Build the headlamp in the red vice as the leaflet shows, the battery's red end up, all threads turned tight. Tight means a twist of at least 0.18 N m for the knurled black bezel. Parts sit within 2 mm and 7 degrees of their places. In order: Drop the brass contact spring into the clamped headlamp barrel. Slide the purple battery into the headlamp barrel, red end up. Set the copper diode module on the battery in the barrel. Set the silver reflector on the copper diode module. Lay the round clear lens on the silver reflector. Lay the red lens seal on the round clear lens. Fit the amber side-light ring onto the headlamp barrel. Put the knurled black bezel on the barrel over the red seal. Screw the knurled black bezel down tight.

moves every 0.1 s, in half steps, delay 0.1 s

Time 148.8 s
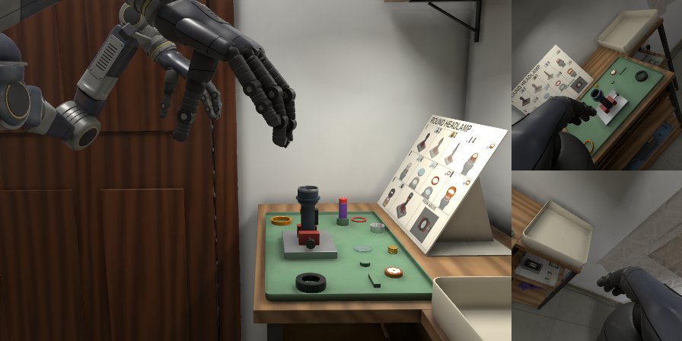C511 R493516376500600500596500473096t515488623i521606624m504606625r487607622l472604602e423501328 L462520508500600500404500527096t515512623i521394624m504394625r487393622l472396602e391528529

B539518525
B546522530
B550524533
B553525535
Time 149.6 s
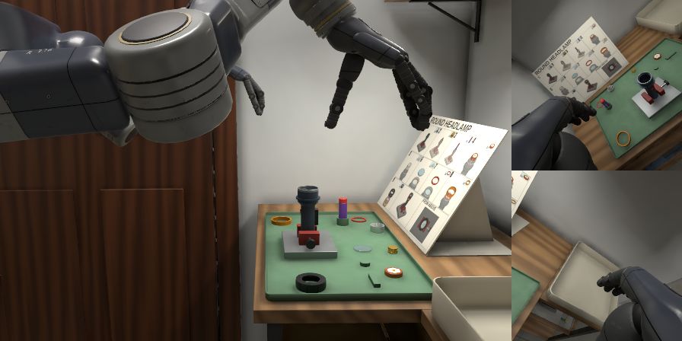C511 R543517415500600500600500491096t515488623i521606624m504606625r487607622l472604602e480501352 L487520538500600500400500509096t515512623i521394624m504394625r487393622l472396602e411528544

B537517525
B529513519
B519509513
B509505507
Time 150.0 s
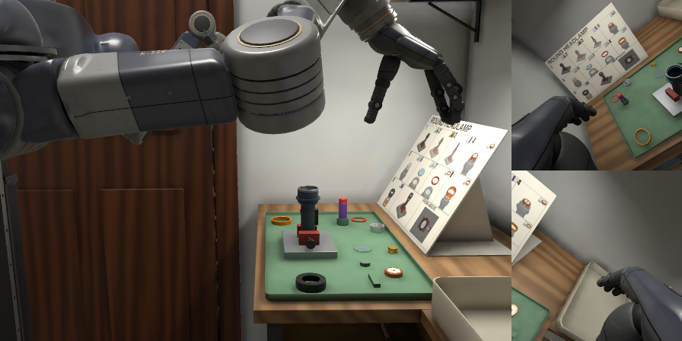C511 R559517431499600500600501498096t515488623i521606624m504606625r487607622l472604602e502501365 L495521550500600500400500502096t515512623i521394624m504394625r487393622l472396602e419528551

hold
hold
hold
hold
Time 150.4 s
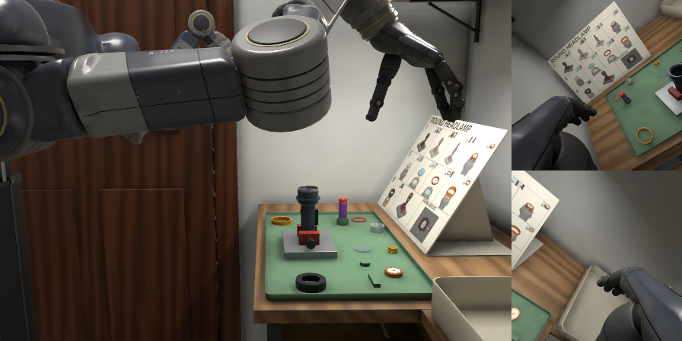C511 R559516432500600500600500499096t515488623i521606624m504606625r487607622l472604602e505501368 L494520551500600500400500501096t515512623i521394624m504394625r487393622l472396602e419528553

hold
hold
hold
hold
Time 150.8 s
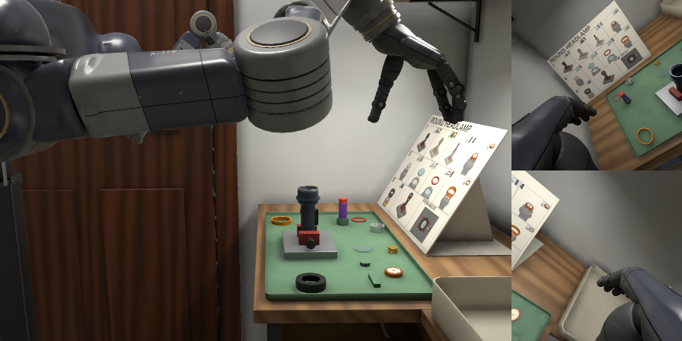C511 R560517433500600500600500499096t515488623i521606624m504606625r487607622l472604602e505501368 L495521551500600500400500501096t515512623i521394624m504394625r487393622l472396602e420528553

hold
hold
Lm500503500
Li498500500m500520498r500513502l500503502
Li496500500m500547483r500540494l502524507
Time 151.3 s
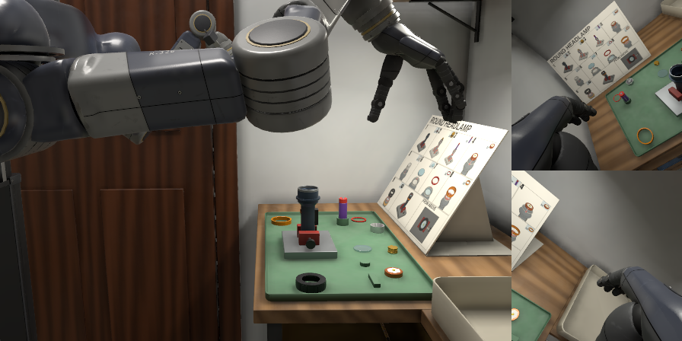C511 R559516433500600500600500499096t515488623i521606624m504606625r487607622l472604602e505501368 L495520551500600500400500501096t515512623i521394624m504394625r487393622l472396602e420528553

Li495500500m502556459r502561468l506556494
Lm502539454r503551450l507561465
Li498500500m502515467r502524453l504538454
Lr501505474l501510464
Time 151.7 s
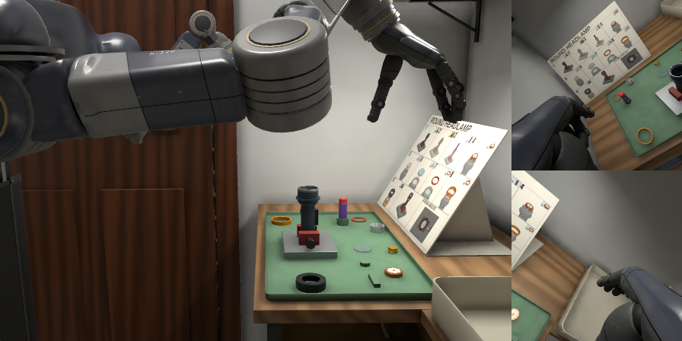C511 R559516433500600500600500499096t515488623i521606624m504606625r487607622l472604602e505501368 L495520551500600500400500501073t515512623i516395624m506454588r489455592l477452596e420528553

Ll500500488
Ll501500498
L500498497l501500498
L507500495497498503500l501500498
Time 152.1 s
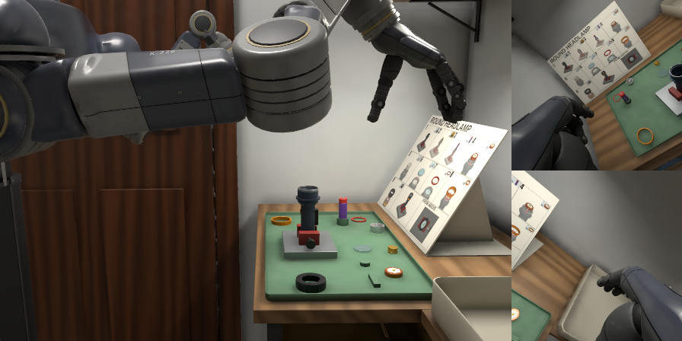C511 R559516433500600500600500499096t515488623i521606624m504606625r487607622l472604602e505501368 L495520551500600500400500501072t515512623i515394624m506456575r490460567l478462562e420528553

L517504493493494505500
L528508490491492508500l500499499
L540512484488490511500
L552516479487486515500
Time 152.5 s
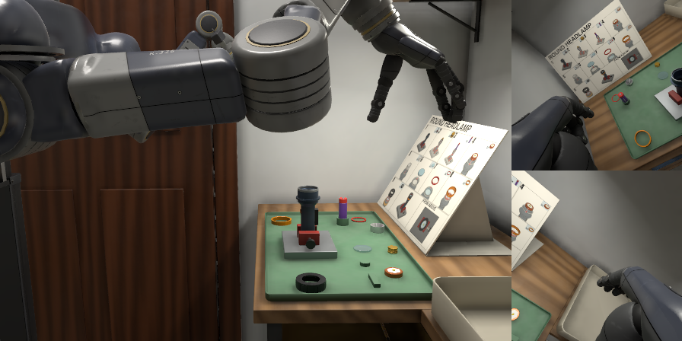C511 R559516433500600500600500499096t515488623i521606624m504606625r487607622l472604602e505501368 L498521550496600495400496497072t515512623i515394624m506456575r490460567l479462560e423526554

L561520476486480519500
L567522468484476521500e578484501
L574526461488474524500
L582528454491470526500
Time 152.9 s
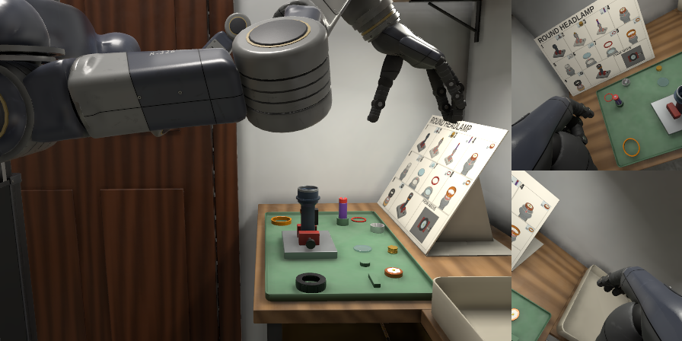C511 R559517433500600500600500499096t515488623i521606624m504606625r487607622l472604602e505501368 L511526545484597482403481485072t515512623i515394624m506456575r490460567l479461560e437523555

L586530447495466527500
L585530441500464524500
L583530434504460522500
L581528430511458520500
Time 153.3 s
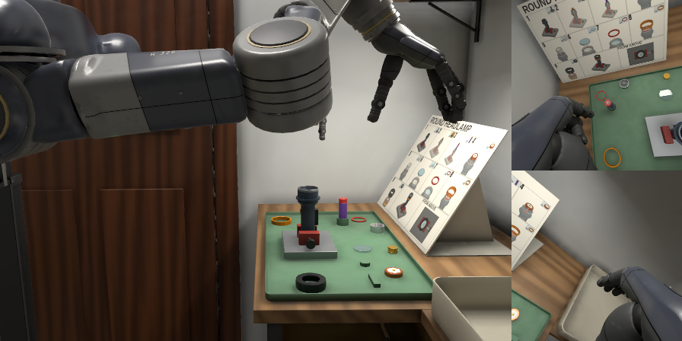C511 R559516433500600500600500499096t515488623i521606624m504606625r487607622l472604602e505501368 L530533533470591472415461464072t515512623i515394624m506456575r490460567l479461560e458517551

L578526428517456517500e598470445
L576522428519456511500e591468438
L570516428522456506500e586470431
L562510429527458499500e577470426
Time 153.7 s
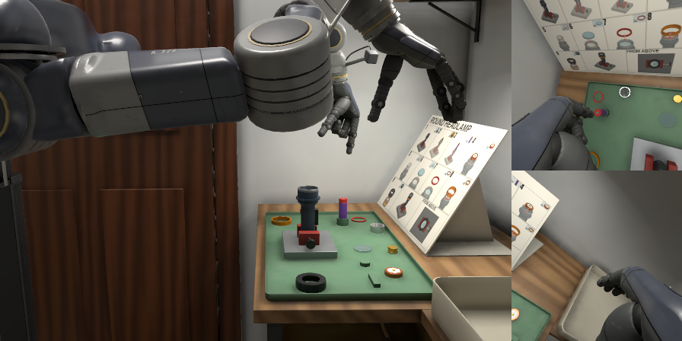C511 R559516433500600500600500499096t515488623i521606624m504606625r487607622l472604602e505500368 L547539518467590471438456435072t515512623i515394624m506456575r490460567l479461560e479511540

L556502429528460495500e567472423
L550496433528462490500e562474419
L544490437526464485500e548478423
L537486442523468483500e540480426
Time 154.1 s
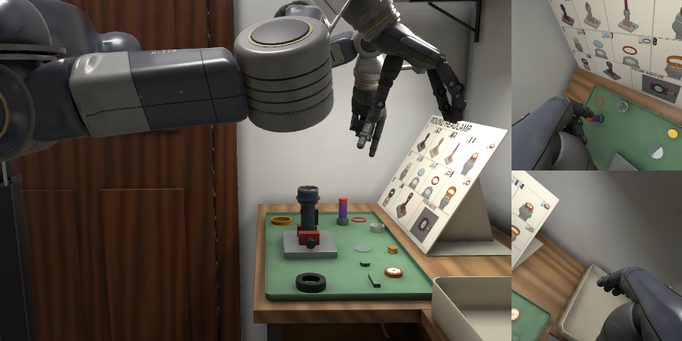C511 R559516433500600500600500499096t515488623i521606624m504606625r487607622l472604602e505501368 L561540504477595481461473412072t515512623i515394624m506456575r490460567l479461560e494505523

L530482447521474481500e532482432
L525480453520478483500e525484437
L518482460516482485500e522488445
L512486468512486486500e511488459
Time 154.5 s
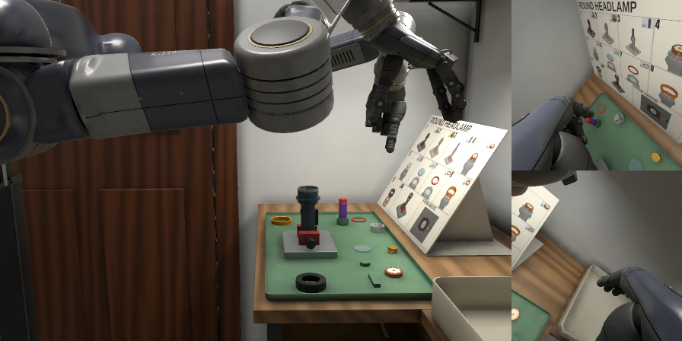C511 R559516433500600500600500499096t515488623i521606624m504606625r487607622l472604602e505501368 L569537493492599494478492403072t515512623i515394624m506456575r490460567l479461560e501500509

L507488480506490490500e511494469
L504492490502494494500e507500480
L500496494e501500490
L497498497501500498500
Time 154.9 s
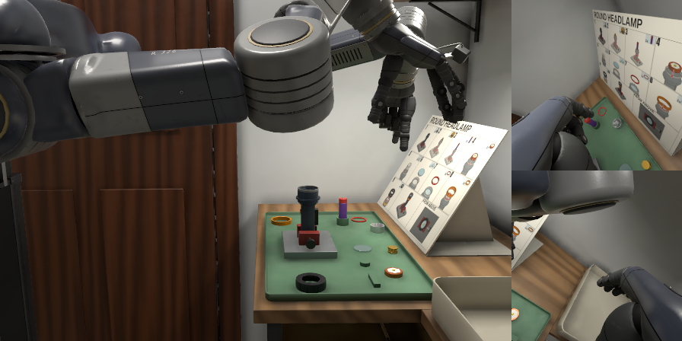C511 R559516432500600500600500499096t515488623i521606624m504606625r487607622l472604602e505501368 L572535488499600500486500401072t515512623i515394624m506456575r490460567l479461560e503499502

hold
hold
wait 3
L494498498
hold
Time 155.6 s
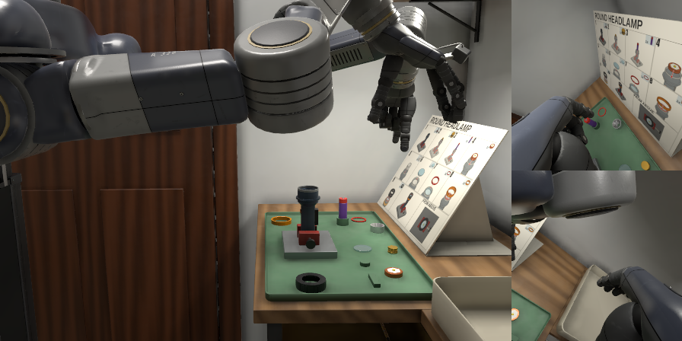C511 R559516433500600500600500499096t515488623i521606624m504606625r487607622l472604602e505501368 L572535488500600500486500401072t515512623i515394624m506456575r490460567l479461560e503499502

hold
L497500500
hold
R491500492 L497506500t500493502i500507502
R477500480 L496520499t500488501i500511501
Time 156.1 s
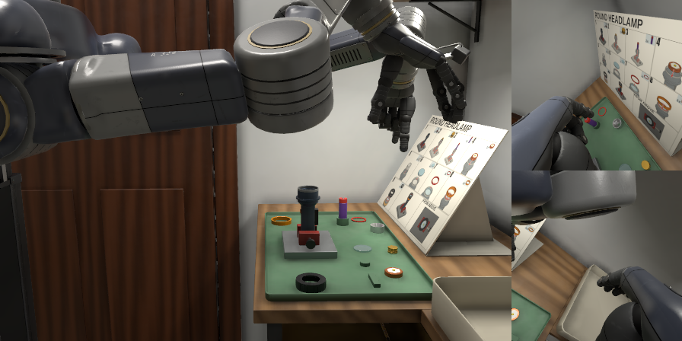C511 R559516433500600500600500499096t515488623i521606624m504606625r487607622l472604602e505501368 L572535488500600500486500401072t515512623i515394624m506456575r490460567l479461560e503499503

R462498464 L496534499t500489501i500511501
R450498451 L498542499t500490499i500512495
R441498443e487504439 L498546499t500491494i500512488
R438498444e479486429 L496544499t500489488i501513483
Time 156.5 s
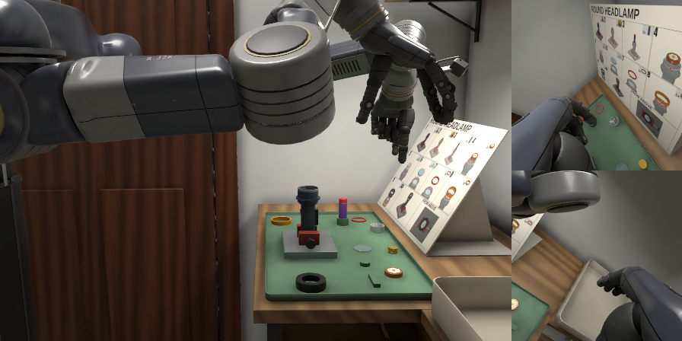C511 R552516426500600500600500499096t515488623i521606624m504606625r487607622l472604602e504503360 L572542488500600500486500401052t515499624i516409625m506456575r490460567l479461560e503503504

R438498444e470472421 L496544499t501489484i501510487
R436500442e462464419 L496546499t501490487i501510494
R438498444e456464422 L497544500t501487493i501509499
R438498444e451464428 L497544500t499494497i500503498m500500499r500499499l500500499
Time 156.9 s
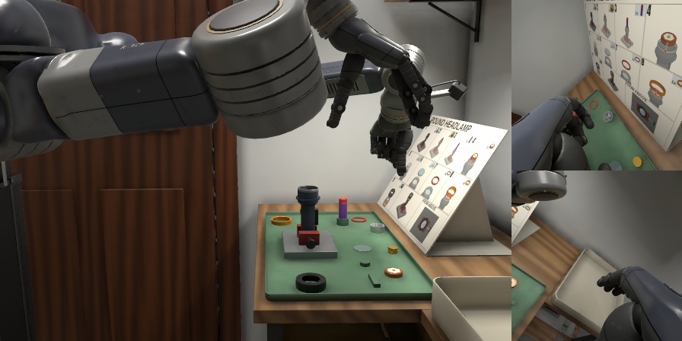C511 R539516413501600500600499499096t515488623i521606624m504606625r487607622l472604602e498498344 L572552488500600500486500401030t517485609i517425608m506456575r490460567l479461560e503508505

R438498444e448474431 L497546500t500498499i500502500l501500500
R438500444e453494441 L499546502t500499500i500501500
R444500449e467516456 L497546500i500502501
R457498461e479524469 L498544499t501497500m500500501
